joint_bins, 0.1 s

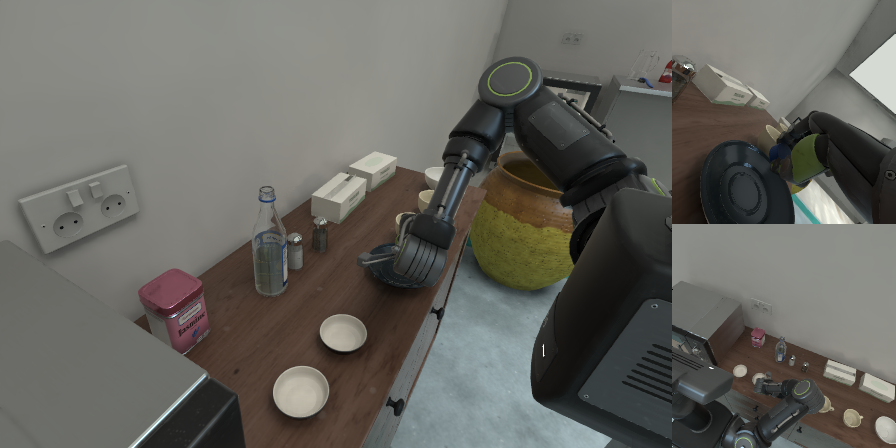R joints 124 35 30 135 -116 -111 165, 368 -258 90, 16 -50 -85, 25 -81 53, 22, tips 16 32 113, 26 70 114, 5 70 114, -12 48 55, -26 45 51. Torso joints 740. Camera 211 369 527, 39 -75 -54, -86 -50 6

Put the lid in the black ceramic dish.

129 127 127 128 129 129 128 22 128 128 128 128 128 128 128 128 128 128 128 128 128 128 128 128
